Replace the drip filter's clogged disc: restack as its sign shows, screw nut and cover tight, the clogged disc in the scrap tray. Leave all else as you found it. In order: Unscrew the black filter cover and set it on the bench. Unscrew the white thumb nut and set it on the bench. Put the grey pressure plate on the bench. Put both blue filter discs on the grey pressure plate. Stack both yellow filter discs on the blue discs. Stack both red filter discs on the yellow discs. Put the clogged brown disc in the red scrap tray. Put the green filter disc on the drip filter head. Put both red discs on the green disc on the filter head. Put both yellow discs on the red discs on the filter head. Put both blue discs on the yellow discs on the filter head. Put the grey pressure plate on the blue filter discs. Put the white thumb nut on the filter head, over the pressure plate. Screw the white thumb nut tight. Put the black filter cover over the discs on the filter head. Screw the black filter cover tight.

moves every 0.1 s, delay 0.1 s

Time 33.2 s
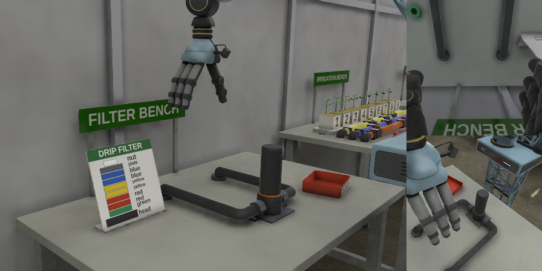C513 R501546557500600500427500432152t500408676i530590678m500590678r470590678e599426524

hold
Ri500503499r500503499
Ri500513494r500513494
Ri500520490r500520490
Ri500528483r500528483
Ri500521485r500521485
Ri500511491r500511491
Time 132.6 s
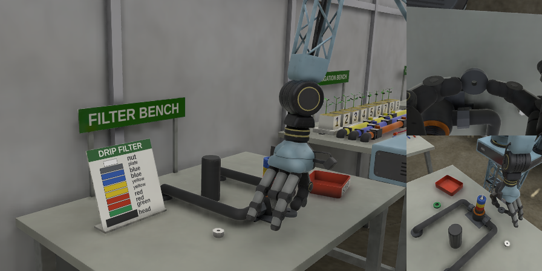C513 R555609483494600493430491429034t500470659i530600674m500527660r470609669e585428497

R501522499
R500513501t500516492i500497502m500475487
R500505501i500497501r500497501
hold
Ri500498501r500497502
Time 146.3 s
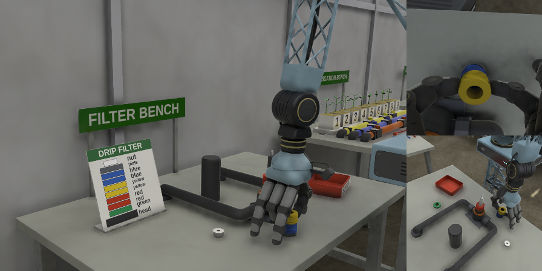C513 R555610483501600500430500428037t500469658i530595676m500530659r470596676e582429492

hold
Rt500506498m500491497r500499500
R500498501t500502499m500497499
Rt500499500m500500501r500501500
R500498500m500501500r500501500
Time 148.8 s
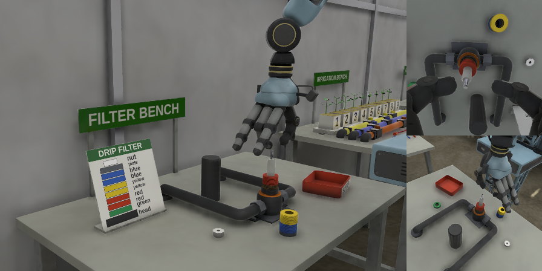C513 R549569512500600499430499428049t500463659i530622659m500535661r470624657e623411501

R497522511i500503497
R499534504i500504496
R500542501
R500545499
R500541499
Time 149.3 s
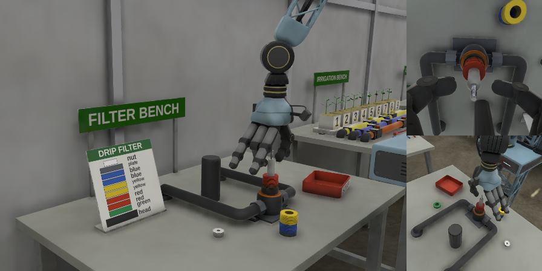C513 R548587515501600500430500428049t500463659i530622660m500535661r470624657e606418509

R500530499
R501518500
R501508501
hold
hold
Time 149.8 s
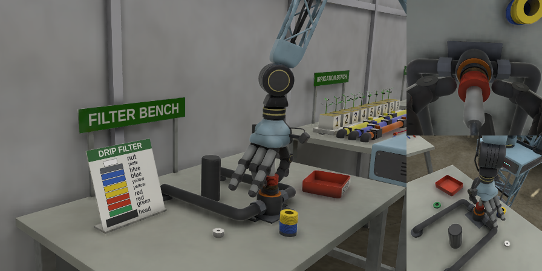C513 R548596515500600500430500428049t500463659i530622660m500535661r470624657e598423512

hold
hold
Rt500501499i500503497m500498499
R499500500500499500500t500505499m500495499
hold
R500500500500501500500m500495500
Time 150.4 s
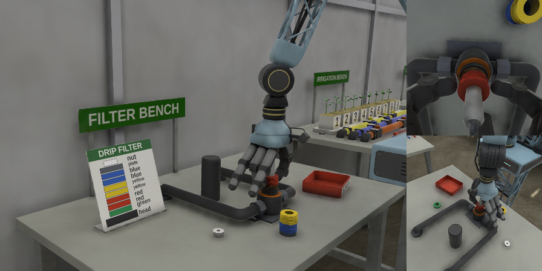C513 R548596514500600500431500428041t500466658i530621660m500531660r470624657e598423512

Rt500503500m500495500
Rm500499500
Rt500505499i500502498m500495498r500498502
Rt500508497i500498501m500491496r500493506
R500499500t500509497i500494504m500488495r500493506
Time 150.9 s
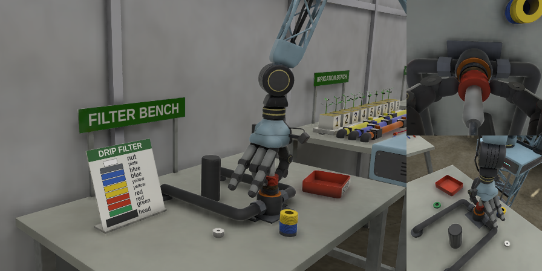C513 R548596514500600500430500428038t500468658i530619662m500530660r470622659e598423511

R500493500i500493505r500492506
R500485500t500508497i500496503m500488495r500492506
R500472500i500499501r500492506
R500461500i500501499r500492505
R501456500i500501499r500492505
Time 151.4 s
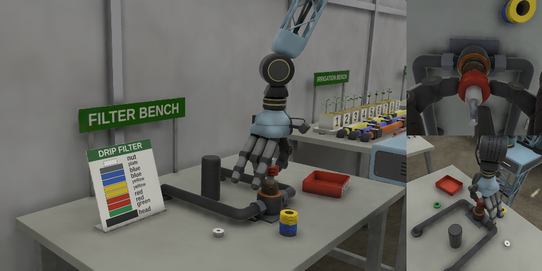C513 R548583515500600500430500428037t500469658i530607671m500529660r470608669e608417509

R501458499r500492505
R500467497i500502499r500492505
R501477492
R504488479
R507497465
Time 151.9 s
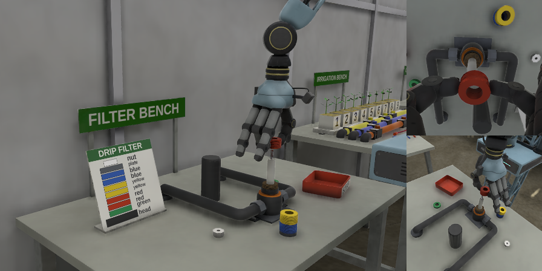C513 R549570508500600500430500428037t500469658i530606671m500529660r470600675e622411501

R509509454
R510521450
R509534455
R508543463
R505550475
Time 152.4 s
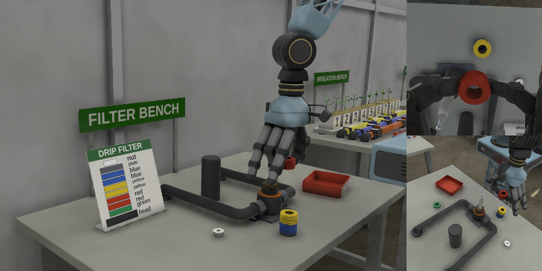C513 R554586486500600501430501429037t500469658i530607671m500529660r470599675e611414497

R503551485
R502543493
R501531498
R500518501
R500510501
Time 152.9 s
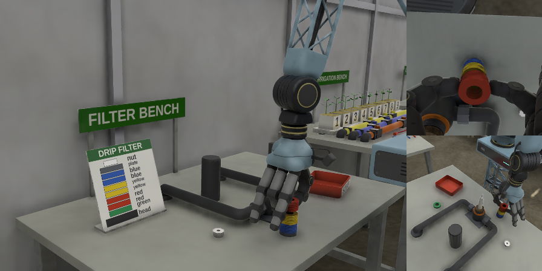C513 R554604483501600500430500428037t500469658i530607671m500529660r470599675e590424494

R501505501
hold
R500500500
hold
Rt500506498m500491497
R500499500t500502499i500501500m500497499
R500498500t500499500m500500501
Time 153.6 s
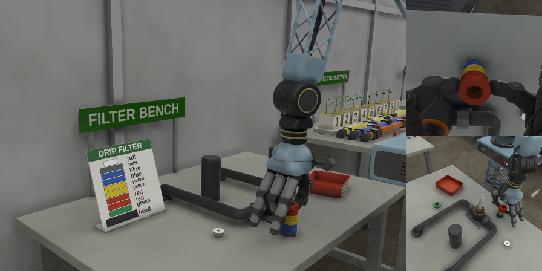C513 R555604483500600500430500428038t500469658i530607671m500530660r470599675e589425493

Rm500500499
R500499500t500499500m500500499
R500499500t500499500i500499501m500500499
R500498500t500497500i500500501m500502500
Rt500495501m500504502
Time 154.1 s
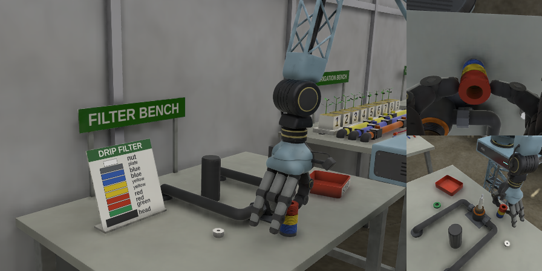C513 R555604483500600500430500428042t500467658i530607671m500532660r470599675e590424494

Rm500504502
Ri500507495m500502501r500510494
Ri500507495r500515491
R500499500i500513490r500515490
R500494500i500510492r500512491
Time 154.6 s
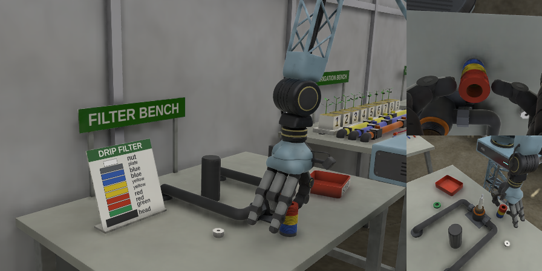C513 R554603483500600500430500428049t500463659i530612667m500535661r470614666e590424494

R500486500
R501473502i500506495e528484503
R500462505i500506495r500507494e541479504
R498455514r500505496e549478505
R495452524r500506495
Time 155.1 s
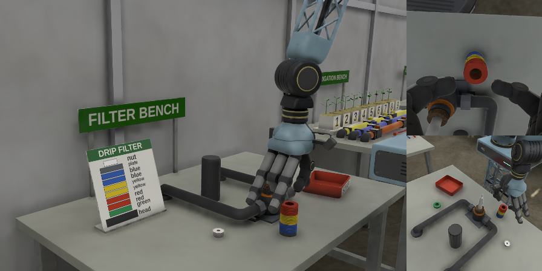C513 R554588486500600500430500428049t500462659i530615665m500535661r470616664e607416495

R493455533i500505496
R492461540i500505496r500505496
R491469545i500505496r500505496
R491478546i500505496r500505496
R493491539i500505496r500504496
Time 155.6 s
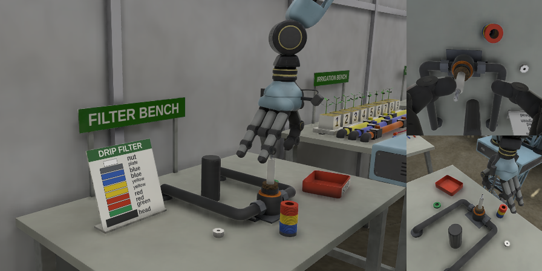C513 R549568508500600499430499428049t500462659i530621661m500535661r470622659e624411499

R494505530i500505496
R496520517r500503497
R499532507r500503497
R500541500i500502498
R500545499
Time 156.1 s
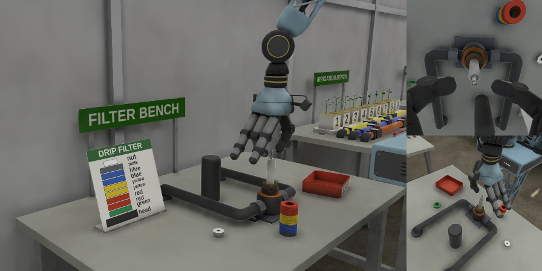C513 R548580514501600499430500429049t500462659i530623659m500535661r470621661e612415507

R500544500r500503497
R501540500
R501529500
R500518500r500503497
R500508499
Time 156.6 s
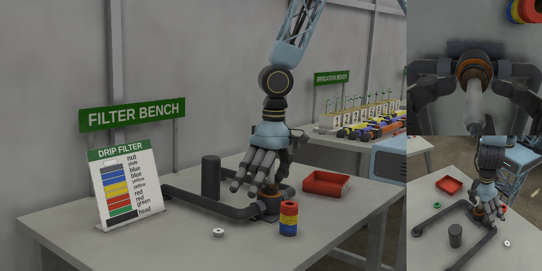C513 R548599514500600500430500428049t500462659i530623659m500535661r470619662e596424512

Rr500503497
Rr500503497
Rr500503497
Rt500502499i500502498m500499499r500507493
R500500501t500505499m500495499
R501500502t500509499m500492499
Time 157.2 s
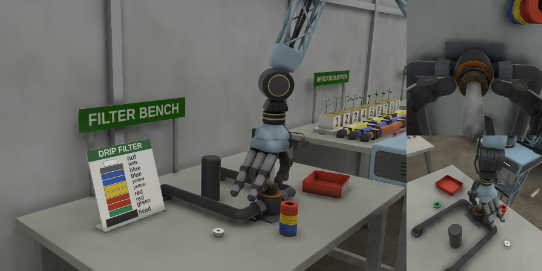C513 R548599514500600500430500428048t500463659i530623659m500534661r470617663e595424512

Rt500506500m500497500
R500499501t500502498i500501499m500493497r500505496
Rt500507495i500498501m500482491r500502499
Rt500514492i500495504m500471484r500497502
Rt500515492i500493506m500471484r500492506
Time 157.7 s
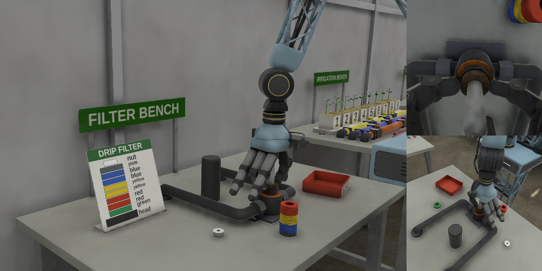C513 R548600515500600500430500428036t500469657i530617664m500529659r470619662e595424512

Rt500518492i500494504m500470484r500492506
R501498501i500496503m500470485r500492506
R501492501i500496503r500492505
R501484500t500518492i500494504r500492505
R501470500i500497502r500493504
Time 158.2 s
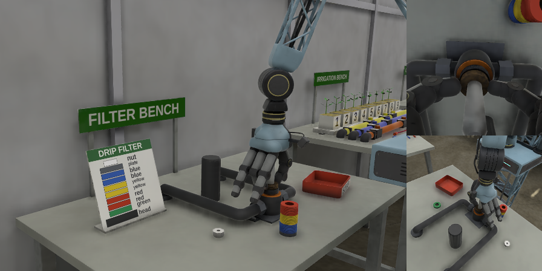C513 R548598515500600500430500428035t500469657i530610669m500528660r470608670e598423511

R501459500r500493504
R501451500i500499500m500469483
R501447500500499500500
R503450502500496500500i500498501r500497501
R507456506500493500500i500495502m500470483
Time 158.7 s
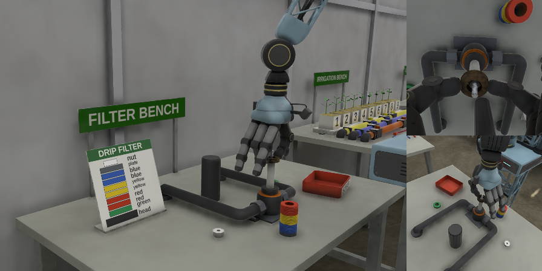C513 R549573515499600501432500427035t500470657i530605671m500528660r470599675e620412504

R517472516500489499500i500495503r500497501
R528483525499486499500i500495502r500496501
R539493533499485499500i500495502
R544500538500484500500
R545508539501484500500i500496502
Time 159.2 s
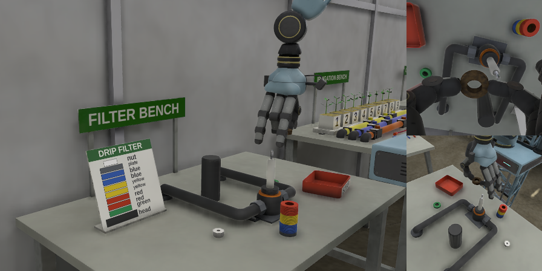C513 R562564527500600500450499413035t500470657i530598675m500528660r470594676e636408499

R545514538501485499500
R543520538501485499500
R542524537501486499500
R541528535501486499500
R539532533501485499500
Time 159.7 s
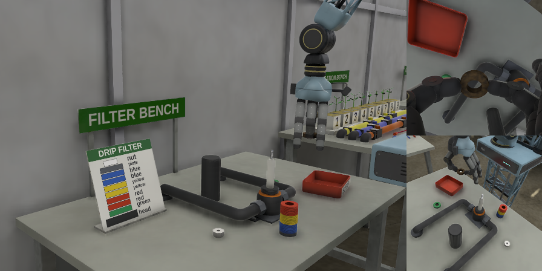C513 R585573547499600500476499403035t500470657i530595676m500528660r470594676e637409508

R535538531501485499500
R531543527501485500500
R524545520501486500500
R516543514501488499500e476522546
R507533507501491499500e476519532
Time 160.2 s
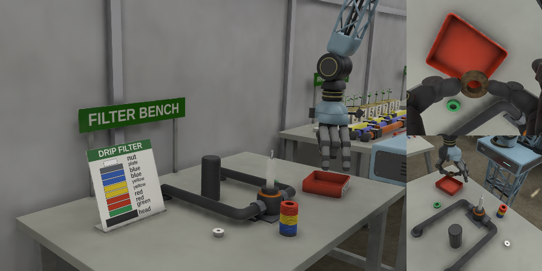C513 R602597561500600499505499400035t500470657i530595677m500528660r470594676e630418534

R502521502501494500500e482513518
R501510500
hold
hold
hold
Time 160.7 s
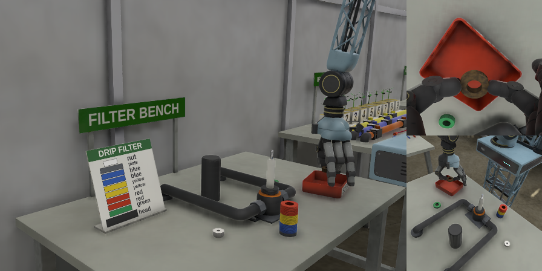C513 R603602562500600500510500400035t500470657i530595677m500528660r470594676e626422539

R500502499496500499500
R500506498492500499500
R501513499493500499500
R501519499496500500500
R500523499498500500500
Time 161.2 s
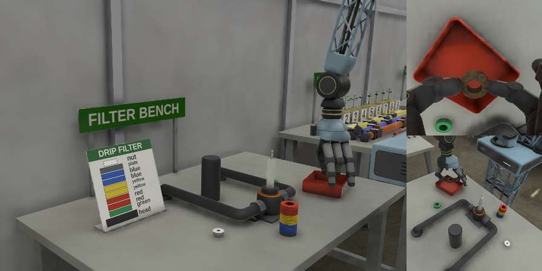C513 R603607561501600491510491401035t500470657i530595677m500528660r470594676e627427549

R500524500
R500518500
R500511500
R500504500
hold
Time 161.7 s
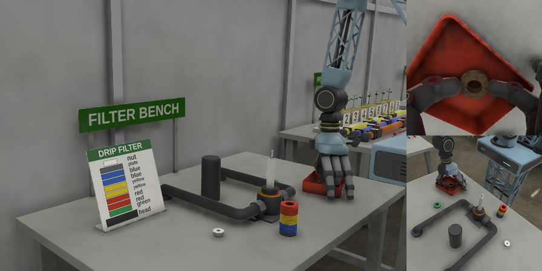C513 R603616561501600491510490401035t500470657i530595677m500528660r470594676e622433556

hold
hold
Rt500514494m500476489
R500500500500501500500t500505498m500491497
R500500500500500500500t500499500m500499500
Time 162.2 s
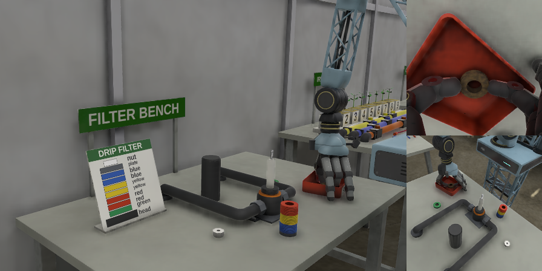C513 R603616561501600491509491401036t500469658i530595677m500529660r470594676e622433556

Rm500499500
Rm500500499
Rt500500499m500500499
Rt500497499i500502499m500502499r500502499
Rt500496500m500503500
Rt500496500m500503500
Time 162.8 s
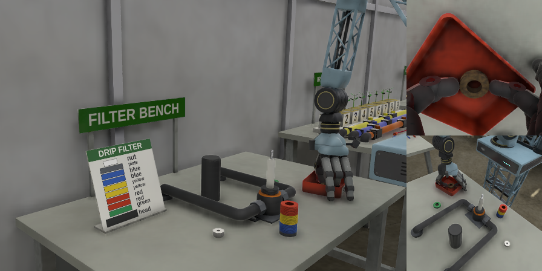C513 R603616561501600491510491401044t500465657i530596676m500532660r470595675e622433556

Rt500499500i500509495m500501500r500509496
Ri500517490r500515492
Rt500501501i500517490r500521488
R500499500i500516489r500519488
R500493500i500513491r500513490
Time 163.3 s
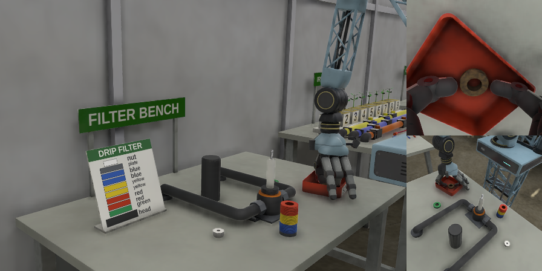C513 R603615561501600491510491401045t500465658i530614665m500533660r470617663e622433555

R500486500i500510492r500506494
R501477499r500505496
R500472500500501500500r500503497
R499477500500506500500
R497485501500513499500r500505496
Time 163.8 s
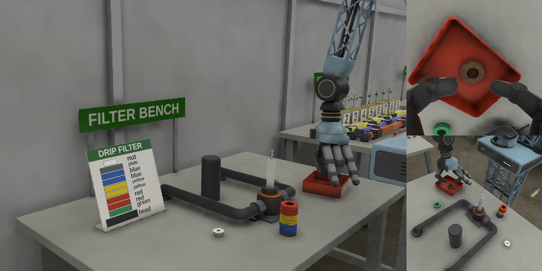C513 R602604561501600491504491400045t500465658i530624657m500533660r470618663e630425547

R489489503501527497500r500503497e489493482
R481489506502540497500e479494478
R474490507502544497500r500505496e475496480
R471492510501543497500e474499482
R469494510501543497500e472501484
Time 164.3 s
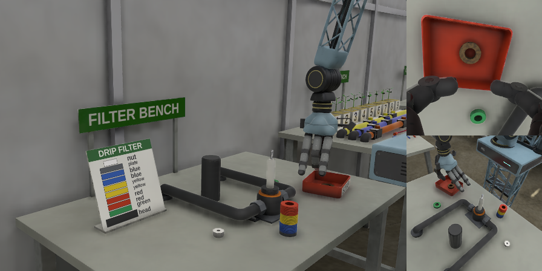C513 R591599565501600493436495424045t500465658i530624657m500533660r470622660e620422537

R467495510502544498500r500505496e471503485
R466497510502544498500
R466500511502546498500r500502498
R465503511502548498500
R465508510502549499500
